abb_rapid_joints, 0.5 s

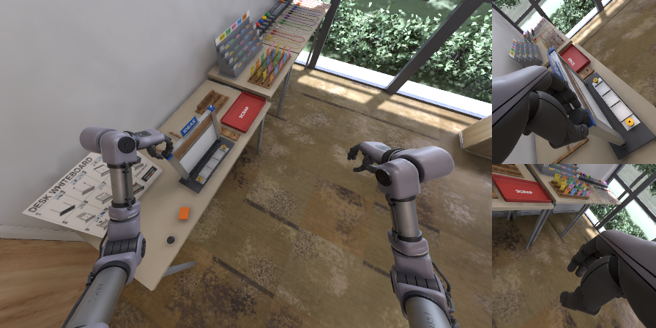R joints 14 39 121 36 -92 19, 500 -399 347, 0 0 -100, 100 0 0, 33, tips 15 23 124, 23 70 125, 5 71 125, -11 40 66, -27 37 59. L joints 28 22 104 41 -96 -20, 563 327 318, 0 1 -100, -84 54 1, 26, tips 17 -26 124, 22 -68 125, 5 -67 125, -12 -40 58, -27 -38 53. Torso joints 532. Base. Head 0 63. Camera 223 0 885, 45 0 -89, 0 -100 0
T_ROB_R: MoveAbsJ [13.6,39.3,121.2,35.7,-91.6,19.2], vmax, fine, tool0;
T_ROB_R: g_MoveTo 32.9;
T_ROB_R: Set_thumb [14.8,22.9,124.2];
T_ROB_R: Set_index [22.6,70.4,125.2];
T_ROB_R: Set_middle [5.0,71.1,124.7];
T_ROB_R: Set_ring [-11.3,40.1,66.0];
T_ROB_R: Set_little [-27.0,37.4,59.1];
T_ROB_L: MoveAbsJ [27.6,22.0,104.2,40.7,-96.5,-20.0], vmax, fine, tool0;
T_ROB_L: g_MoveTo 25.9;
T_ROB_L: Set_thumb [17.1,-26.3,124.4];
T_ROB_L: Set_index [22.3,-67.9,125.2];
T_ROB_L: Set_middle [5.0,-66.6,124.7];
T_ROB_L: Set_ring [-11.5,-40.5,58.3];
T_ROB_L: Set_little [-27.3,-38.5,53.1];
Set_torso [531.7];
Set_base [0.0,0.0,0.0];
Set_head [0.0,63.0];

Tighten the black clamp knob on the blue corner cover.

T_ROB_R: MoveAbsJ [13.6,39.3,121.3,35.6,-91.7,19.2], vmax, fine, tool0;
T_ROB_R: g_MoveTo 33.0;
T_ROB_R: Set_thumb [14.8,22.2,124.0];
T_ROB_R: Set_index [22.7,70.8,125.2];
T_ROB_R: Set_ring [-11.5,40.1,66.1];
T_ROB_R: Set_little [-27.5,38.1,58.8];
T_ROB_L: MoveAbsJ [34.1,25.0,93.9,57.9,-103.4,-44.0], vmax, fine, tool0;
T_ROB_L: g_MoveTo 26.5;
T_ROB_L: Set_thumb [17.4,-25.7,124.2];
T_ROB_L: Set_index [22.4,-67.2,125.1];
T_ROB_L: Set_middle [5.0,-67.8,124.7];
T_ROB_L: Set_ring [-11.6,-40.2,58.0];
T_ROB_L: Set_little [-27.5,-39.0,52.8];
